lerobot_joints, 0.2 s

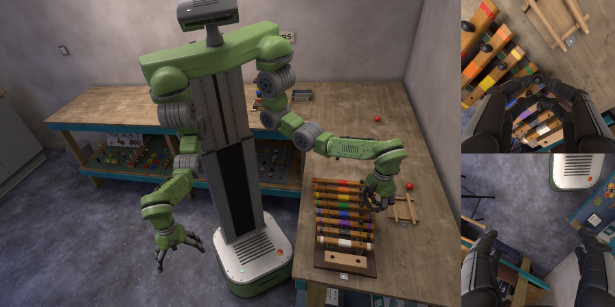R joints 28 -36 91 63 105 165 -13, 387 -361 145, 0 0 -100, 0 100 0, 126, tips 18 -74 147, 18 74 147, -18 74 147, -18 -74 147. L joints 18 -4 72 44 121 145 -67, 509 339 110, -2 1 -100, 99 16 -2, 11, tips 18 12 146, 18 -15 146, -18 -7 144, -18 8 144. Torso joints 742. Base. Camera 963 -277 955, -75 21 -62, 38 91 -15
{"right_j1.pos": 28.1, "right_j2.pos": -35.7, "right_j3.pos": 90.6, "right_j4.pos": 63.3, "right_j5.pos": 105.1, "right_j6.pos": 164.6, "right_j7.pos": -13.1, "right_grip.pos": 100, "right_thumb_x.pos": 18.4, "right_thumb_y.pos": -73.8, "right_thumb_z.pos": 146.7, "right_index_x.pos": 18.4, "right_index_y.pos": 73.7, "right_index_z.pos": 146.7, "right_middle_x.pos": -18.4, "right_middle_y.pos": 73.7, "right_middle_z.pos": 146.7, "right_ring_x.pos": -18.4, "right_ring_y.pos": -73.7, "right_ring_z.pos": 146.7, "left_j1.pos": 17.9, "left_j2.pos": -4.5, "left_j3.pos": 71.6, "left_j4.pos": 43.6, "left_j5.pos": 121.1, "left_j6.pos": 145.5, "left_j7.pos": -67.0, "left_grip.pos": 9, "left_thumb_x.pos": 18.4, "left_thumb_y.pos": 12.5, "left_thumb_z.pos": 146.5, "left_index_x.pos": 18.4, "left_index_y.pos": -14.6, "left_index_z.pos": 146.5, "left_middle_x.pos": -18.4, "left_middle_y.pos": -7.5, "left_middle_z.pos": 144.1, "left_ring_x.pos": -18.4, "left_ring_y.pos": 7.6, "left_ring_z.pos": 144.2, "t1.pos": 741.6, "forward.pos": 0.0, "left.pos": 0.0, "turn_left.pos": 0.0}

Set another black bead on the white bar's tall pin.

{"right_j1.pos": 28.2, "right_j2.pos": -35.7, "right_j3.pos": 90.6, "right_j4.pos": 63.3, "right_j5.pos": 105.1, "right_j6.pos": 164.6, "right_j7.pos": -13.1, "right_grip.pos": 100, "right_thumb_x.pos": 18.4, "right_thumb_y.pos": -73.8, "right_thumb_z.pos": 146.7, "right_index_x.pos": 18.4, "right_index_y.pos": 73.6, "right_index_z.pos": 146.7, "right_middle_x.pos": -18.4, "right_middle_y.pos": 73.6, "right_middle_z.pos": 146.7, "right_ring_x.pos": -18.4, "right_ring_y.pos": -73.6, "right_ring_z.pos": 146.7, "left_j1.pos": 11.9, "left_j2.pos": 0.3, "left_j3.pos": 67.9, "left_j4.pos": 42.2, "left_j5.pos": 122.8, "left_j6.pos": 144.1, "left_j7.pos": -65.7, "left_grip.pos": 0, "left_thumb_x.pos": 18.4, "left_thumb_y.pos": 7.6, "left_thumb_z.pos": 144.9, "left_index_x.pos": 18.4, "left_index_y.pos": -6.9, "left_index_z.pos": 143.8, "left_middle_x.pos": -18.4, "left_middle_y.pos": -7.6, "left_middle_z.pos": 143.4, "left_ring_x.pos": -18.4, "left_ring_y.pos": 6.8, "left_ring_z.pos": 143.9, "t1.pos": 741.6, "forward.pos": 0.0, "left.pos": 0.1, "turn_left.pos": 0.0}
